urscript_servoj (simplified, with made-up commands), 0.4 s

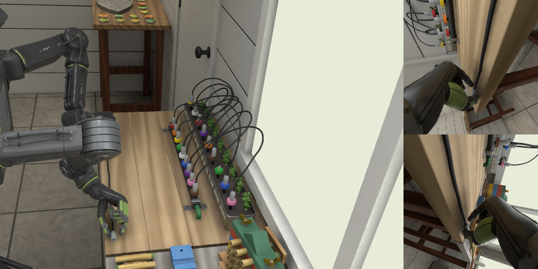R joints 102 11 -138 124 56 -105 103, 383 -219 15, -1 -79 -61, 100 -2 1, 10, tips 15 28 125, 15 64 126, 6 43 75, -10 40 66, -21 39 60. L joints 98 42 -138 132 28 -106 83, 389 328 14, 2 79 -62, -100 2 0, 10, tips 15 -29 124, 15 -64 125, 6 -44 74, -10 -40 66, -22 -39 60. Torso joints 385. Base. Camera 327 -1168 936, 24 82 -53, 97 -23 9
right: servoj([1.7825, 0.1928, -2.4116, 2.1713, 0.9767, -1.8405, 1.7944])
right: rq_move(228)
right: set_thumb([0.015, 0.028, 0.125])
right: set_index([0.015, 0.064, 0.126])
right: set_middle([0.006, 0.043, 0.075])
right: set_ring([-0.010, 0.040, 0.066])
right: set_little([-0.021, 0.039, 0.060])
left: servoj([1.7165, 0.7249, -2.4171, 2.2967, 0.4935, -1.8416, 1.4498])
left: rq_move(229)
left: set_thumb([0.015, -0.029, 0.124])
left: set_index([0.015, -0.064, 0.125])
left: set_middle([0.006, -0.044, 0.074])
left: set_ring([-0.010, -0.040, 0.066])
left: set_little([-0.022, -0.039, 0.060])
set_torso([0.385])
set_base([0.000, 0.000, 0.0000])

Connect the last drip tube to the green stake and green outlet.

right: servoj([1.7747, 0.1909, -2.4150, 2.1665, 0.9715, -1.8393, 1.7968])
right: rq_move(227)
right: set_thumb([0.015, 0.028, 0.124])
right: set_index([0.015, 0.065, 0.126])
left: servoj([1.6999, 0.7286, -2.4121, 2.2915, 0.4796, -1.8436, 1.4475])
left: rq_move(228)
left: set_index([0.015, -0.065, 0.125])
left: set_middle([0.006, -0.043, 0.074])
left: set_little([-0.021, -0.039, 0.059])
set_base([0.000, 0.000, -0.0001])
